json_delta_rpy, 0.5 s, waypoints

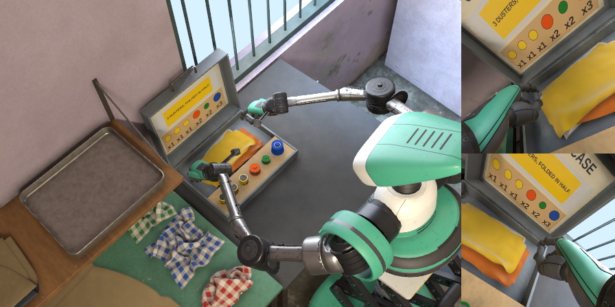R 692 -59 95, 1 0 -100, 100 6 1, 0, tips 32 78 95, 29 109 121, 6 40 64, -10 37 59, -22 37 54. L 693 225 42, 6 3 -100, -100 -8 -6, 0, tips 33 -78 95, 29 -110 121, 6 -40 64, -10 -38 59, -22 -37 55. Base. Camera -221 751 1751, 45 -33 -83, -70 -71 -10

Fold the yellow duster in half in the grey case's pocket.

{"right": {"thumb": {"thumb_x": 0.8, "thumb_y": 0.4, "thumb_z": 0.1}, "index": {"index_x": 0.7, "index_y": 0.6, "index_z": -0.8}, "middle": {"middle_x": 0.1, "middle_y": 0.2, "middle_z": -0.2}, "ring": {"ring_x": 0.0, "ring_y": 0.2, "ring_z": -0.1}, "little": {"little_x": 0.6, "little_y": 0.1, "little_z": 0.6}}, "left": {"position": {"x": 4.4, "y": -4.3, "z": -17.3}, "rotation": {"roll": 0.0, "pitch": -0.2, "yaw": -0.1}, "thumb": {"thumb_x": -0.4, "thumb_y": -0.4, "thumb_z": -0.3}, "index": {"index_x": -0.1, "index_y": 0.0, "index_z": 0.0}, "middle": {"middle_x": 0.0, "middle_y": 0.4, "middle_z": 0.0}, "ring": {"ring_x": 0.1, "ring_y": 0.5, "ring_z": -0.1}, "little": {"little_x": 0.1, "little_y": -0.3, "little_z": 0.4}}}
